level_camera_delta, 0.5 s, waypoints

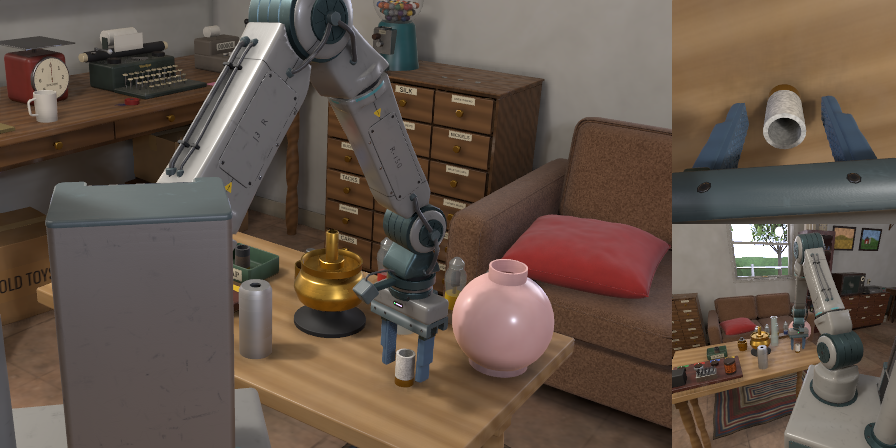R 124 647 1122, 0 100 1, -68 0 73, 57. Base. Camera 1460, 1 36 93, 100 -3 0

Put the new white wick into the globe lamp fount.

R500493501500500500466 B500500500
